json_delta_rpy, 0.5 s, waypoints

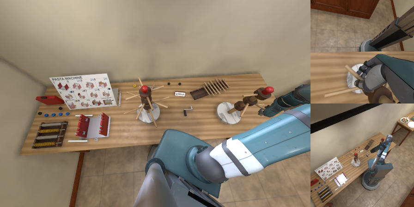R 542 -313 1099, 58 -15 -80, -77 20 -60, 13, tips 16 32 124, 25 60 125, 6 60 125. Base. Camera -5 200 1737, 38 19 -90, 45 -89 0

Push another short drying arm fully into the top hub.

{"arm": {"position": {"x": -7.0, "y": -11.2, "z": 7.7}, "rotation": {"roll": 0.2, "pitch": 0.1, "yaw": 1.3}, "grip": 0.18, "thumb": {"thumb_x": -1.0, "thumb_y": -1.1, "thumb_z": 0.0}, "index": {"index_x": -0.5, "index_y": 1.9, "index_z": 0.0}, "middle": {"middle_x": 0.0, "middle_y": 1.9, "middle_z": 0.0}}}
